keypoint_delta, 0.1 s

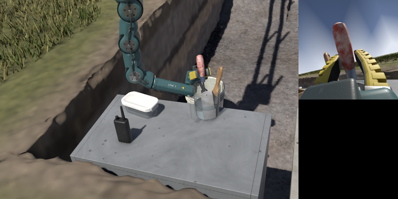R 129 750 1221, 12 -59 -80, -99 0 -14, 32. Base. Camera 938, -7 57 82, 99 13 0

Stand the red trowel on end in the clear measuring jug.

R500499500529501504471500496 B500500500
